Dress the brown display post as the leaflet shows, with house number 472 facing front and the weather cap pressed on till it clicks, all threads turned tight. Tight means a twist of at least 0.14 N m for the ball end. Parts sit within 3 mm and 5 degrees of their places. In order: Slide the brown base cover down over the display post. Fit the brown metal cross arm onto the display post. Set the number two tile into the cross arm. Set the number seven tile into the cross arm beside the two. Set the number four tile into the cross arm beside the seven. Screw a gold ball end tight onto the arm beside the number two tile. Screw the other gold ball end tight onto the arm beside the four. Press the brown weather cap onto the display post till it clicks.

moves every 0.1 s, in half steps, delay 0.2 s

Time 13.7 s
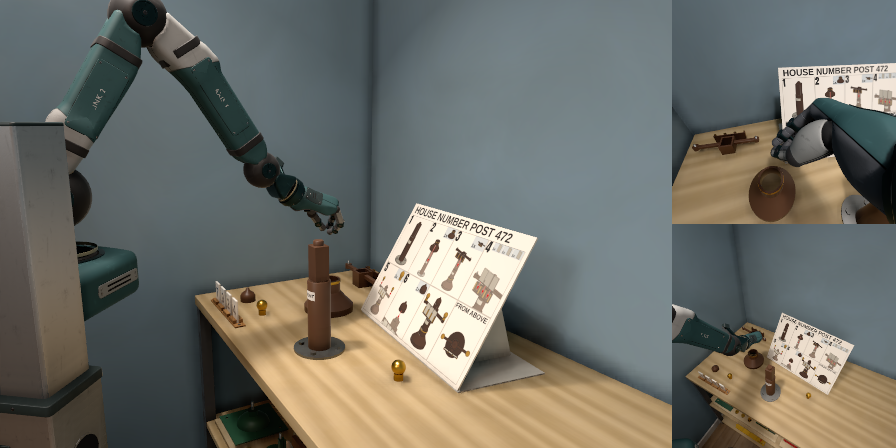C511 R493557547508576564599500488000t515540624i521552626m504556625e413451483

R497580483t500470499i499527498m500527499
R498594486500502500500i499517499m500517499
R499598497i500509499
R500582509500498500500
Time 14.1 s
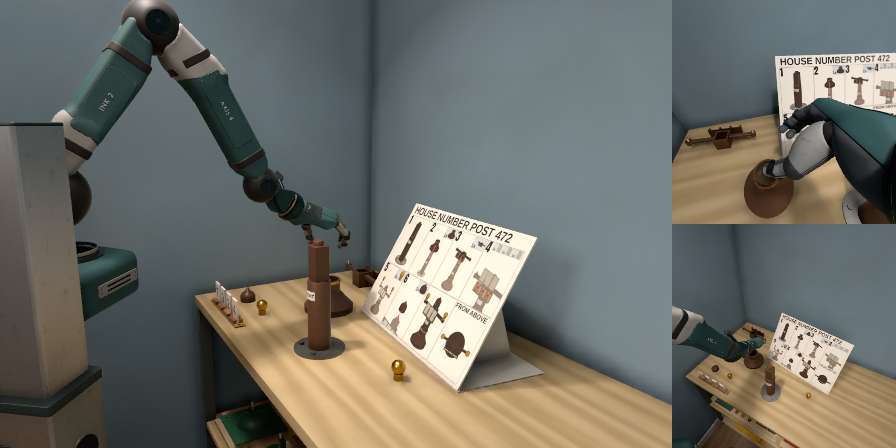C511 R493565545509576564599500487055t515512626i521583627m504583626e420456486

R501558516
R501530516500498500500
R500512509
hold
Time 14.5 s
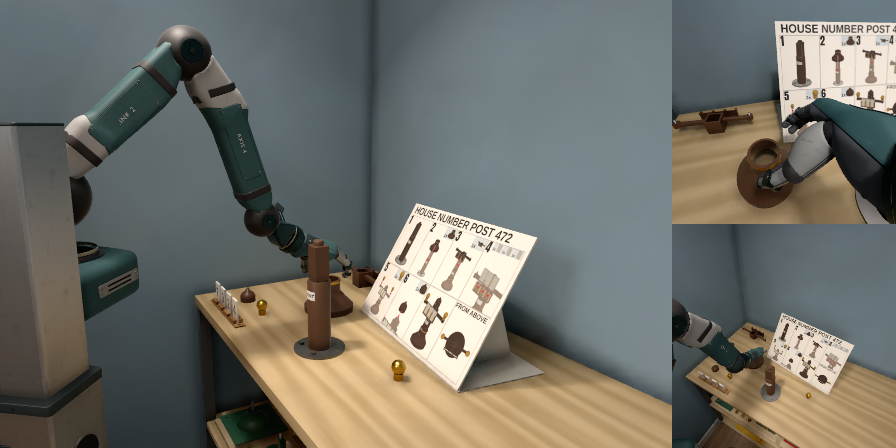C511 R493585546508576564599500488082t515498624i521595625m504595625e430466494

hold
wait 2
R501510507500498500500
R501520516
R502528523500496500500
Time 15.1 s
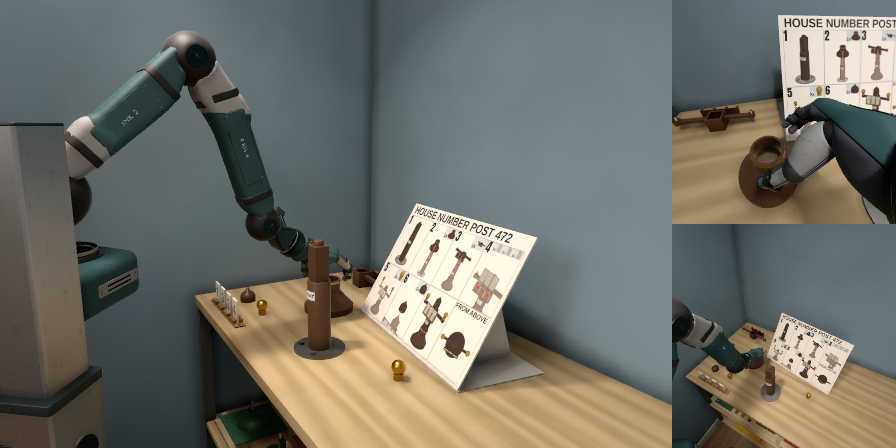C511 R493586547508576564599500488082t515498624i521595625m504595625e431467495

R503532526500496500500
R504530524500496500500
R502524519
R499514511500498500500
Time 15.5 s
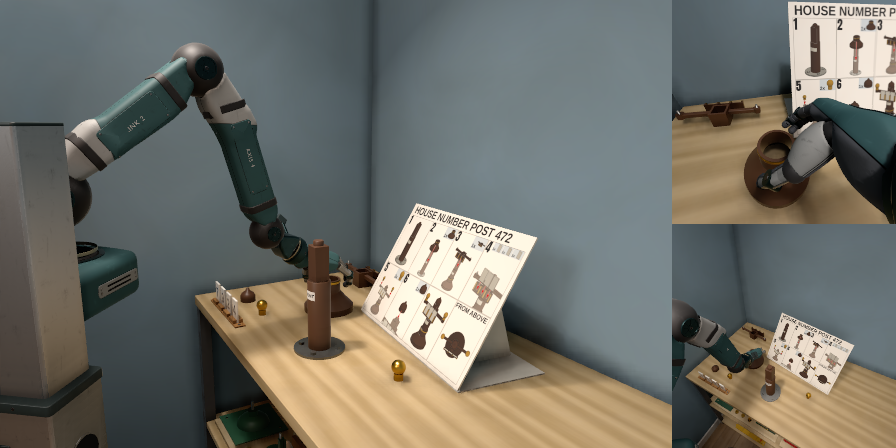C511 R493592552506577564600500491082t515498624i521595625m504595625e434472498

hold
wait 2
Rt500506500i500495500m500495500
hold
Rt500506500i500495500m500495500
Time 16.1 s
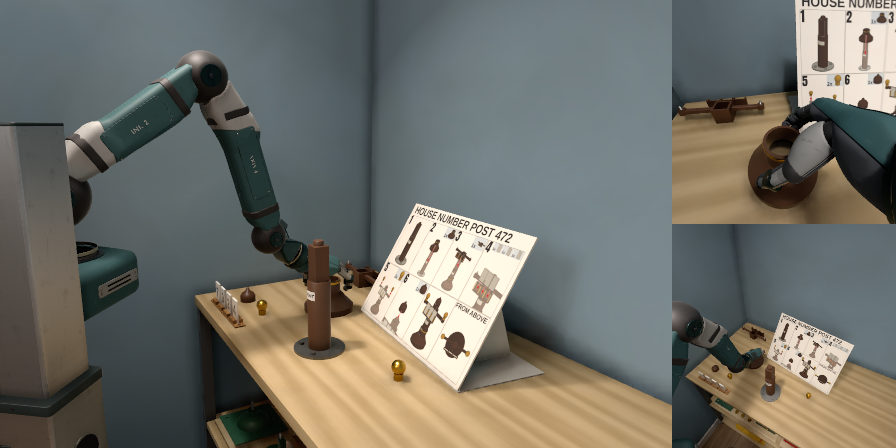C511 R493595554505577564600500492082t515498624i521595625m504595625e435475501

Rt500506500i500494500m500495500
Rt500506500m500495500
Rt500505500i500495500m500495500
Rt500505500i500495500m500495500
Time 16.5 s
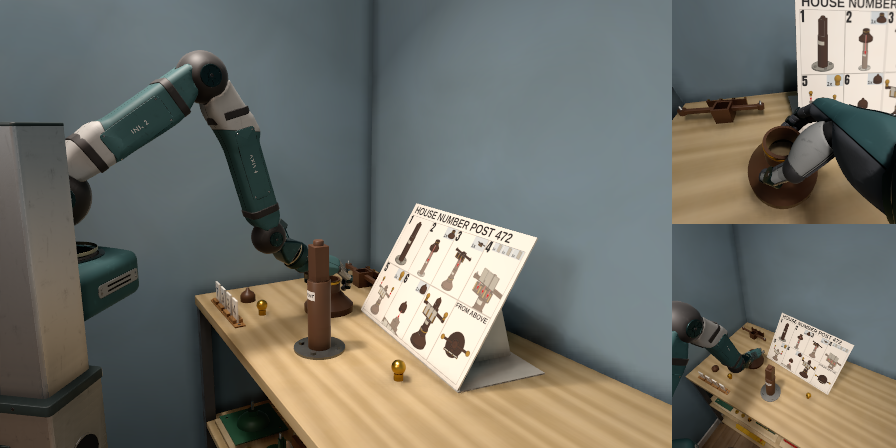C511 R493595554505577564600500492068t515506624i521589625m504589625e435475501

Rt500505500i500495500m500501500
Rt500504500i500495500m500502500
Rt500504500i500499500
Rt500499500m500499500
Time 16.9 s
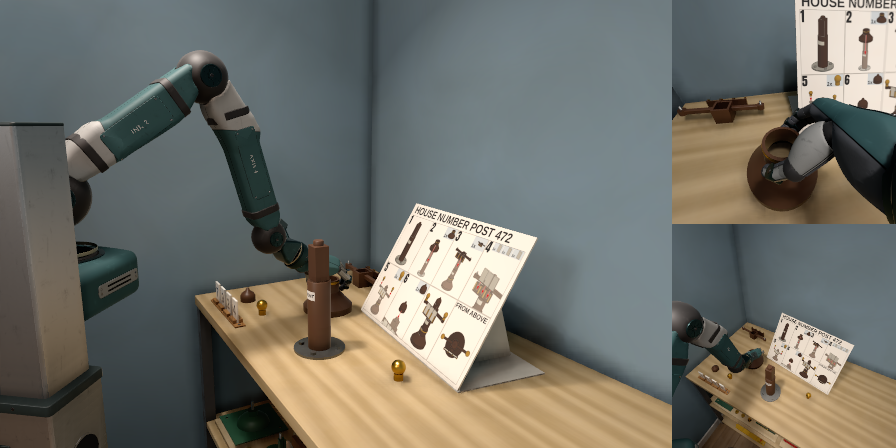C511 R494595554505577564600500492056t515512624i521582625m504585625e435475501

Rt500506500i500495500m500497500
Rt501513498i500490499m500494499
Rt501518498i500487499m500494499
hold
Rt501518497i499486498m500494499
hold
Rt501518497
hold
R499486497
R499464493
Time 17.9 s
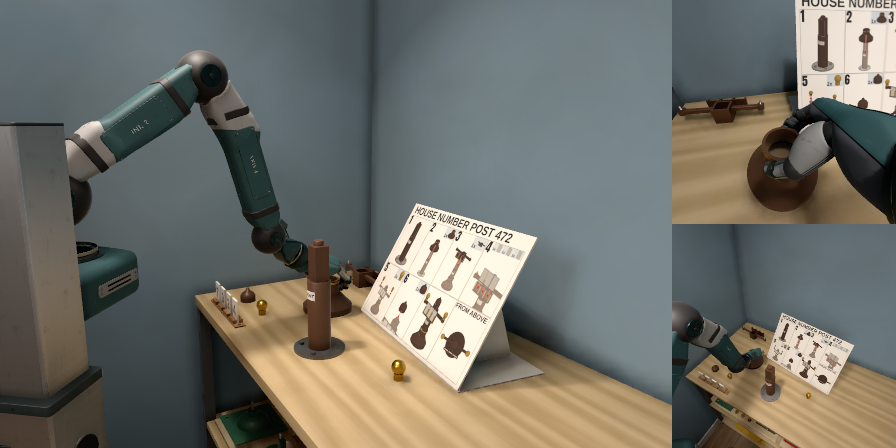C511 R493595554505577564600500492051t515515624i521580625m504583625e435475501

R499434479501504498500
R498404463500506500500
R497386452500508500500
R494378448500508500500
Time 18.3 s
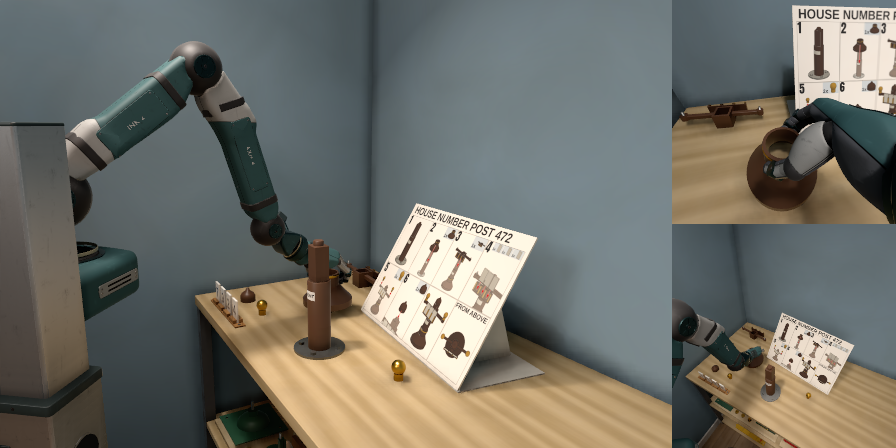C511 R493588552506576564600500491051t515515624i521580625m504583625e432470497

R494378448500508500500
R494378448500508500500
R496378445500510500500
R494380439500510500500
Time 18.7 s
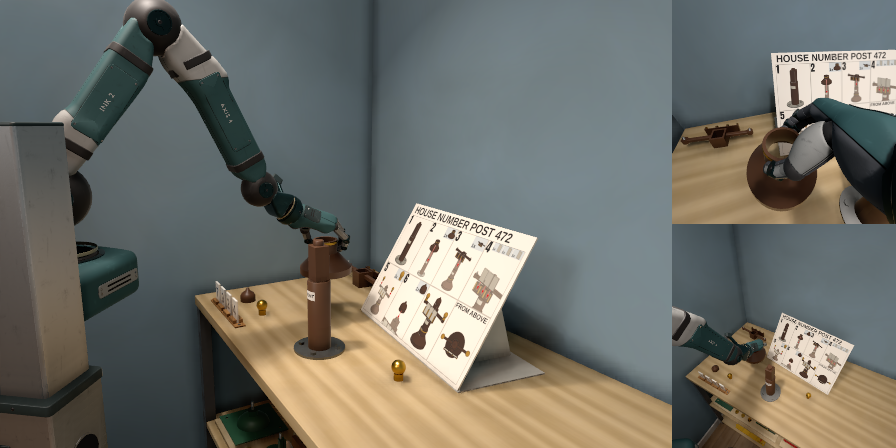C511 R493564542510576564599500485051t515515624i521580625m504583625e417453483

R494388430499512502500
R494398417499516502500
R491426400500520500500
R489460381498524499500
